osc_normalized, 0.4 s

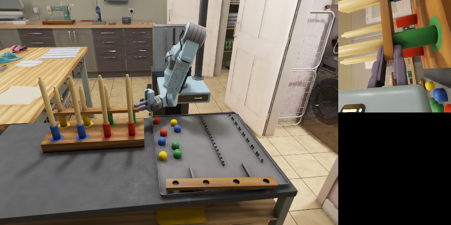R 519 -248 969, 52 -85 0, 0 0 -100, 13. Base. Camera 1456 -220 1478, -86 11 -49, 12 99 1

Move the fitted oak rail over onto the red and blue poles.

[0.000, -0.001, 0.100, 0.000, 0.000, 0.000, 1.00, 0.000, 0.000, 0.000]
